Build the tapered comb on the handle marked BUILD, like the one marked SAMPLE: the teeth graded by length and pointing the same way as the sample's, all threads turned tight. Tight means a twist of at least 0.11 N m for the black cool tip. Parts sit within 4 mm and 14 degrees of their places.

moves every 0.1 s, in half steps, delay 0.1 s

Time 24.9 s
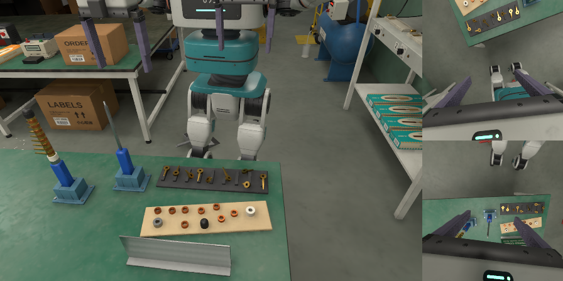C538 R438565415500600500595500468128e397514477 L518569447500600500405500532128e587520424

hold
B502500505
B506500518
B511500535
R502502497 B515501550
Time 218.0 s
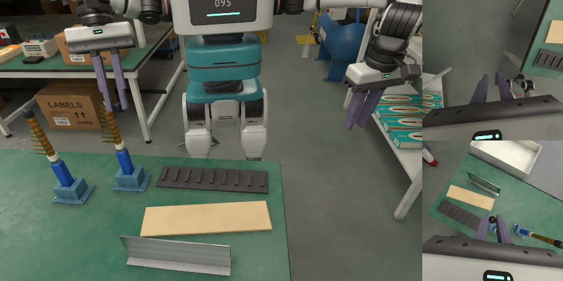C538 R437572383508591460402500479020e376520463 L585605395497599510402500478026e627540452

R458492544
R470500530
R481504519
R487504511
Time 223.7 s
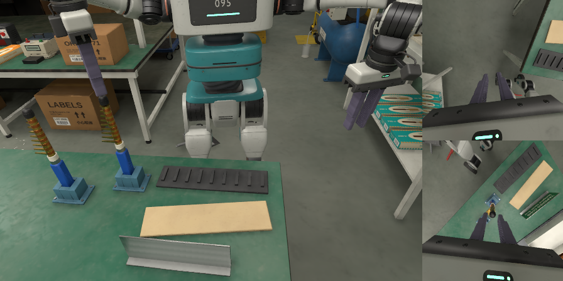C538 R428568391500600500549500413030e386517451 L585605395497599510402500478026e627540452

R499510502
R499518502e498500503
R500528500
R501532498
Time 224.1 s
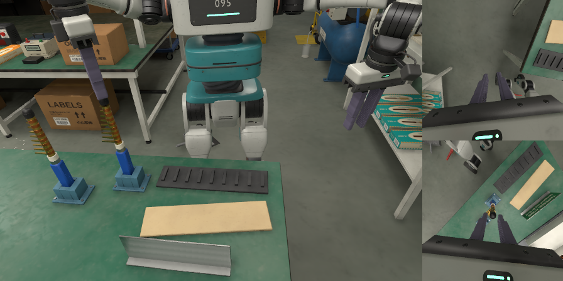C538 R428572391500600500549500413030e385517451 L585605395497599510402500478026e627541452

R500530500
R500520500
R500510500
hold
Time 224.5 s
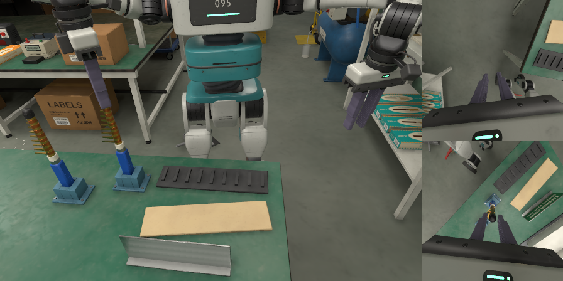C538 R428577391500600500549500413030e384519451 L585605395497599510402500478026e627541452

hold
R500500500500500500483
hold
hold
hold
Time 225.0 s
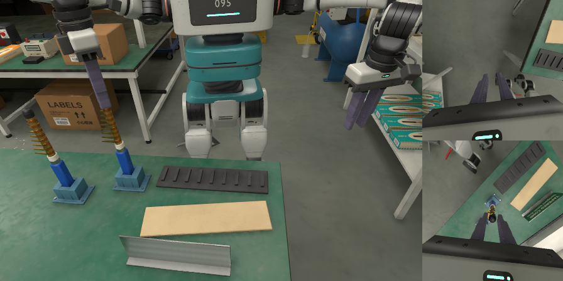C538 R428577391500600500549500413020e384519451 L585605395497599510402500478026e627541452

R500500500500506500500
R500500500500542500500
R500500500500580500500
R500500500500596500500e502488504
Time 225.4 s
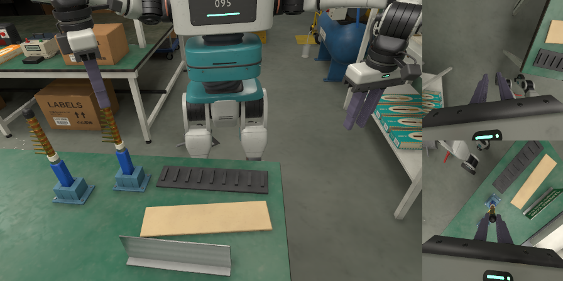C538 R428577391500600500529500404020e384519451 L585605395497599510402500478026e627541452

R500500500500600500500
R500500500500600500500
R500500500498600499500e501488506
R500500500498600499500
